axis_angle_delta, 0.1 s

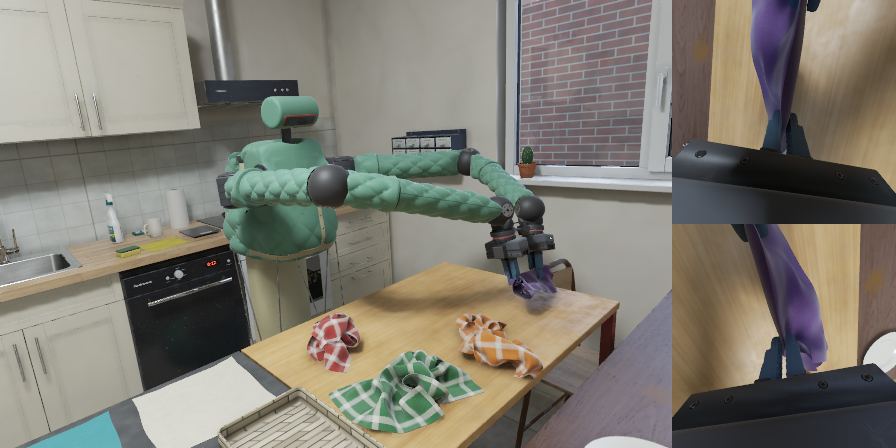R 890 208 224, 24 2 -97, 97 -1 24, 7. L 893 339 203, 28 -29 -91, -95 4 -31, 8. Base. Camera 1498 -898 707, -77 60 -23, 63 78 -8

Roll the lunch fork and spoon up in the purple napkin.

right position: 2.3 0.1 -0.9; rotation: 0.07 -1.00 0.01 5.7; gripper: 0.5
left position: 2.6 0.4 -0.7; rotation: 0.07 -0.99 0.16 6.0; gripper: 0.4
base: 0.0 0.0 0.0
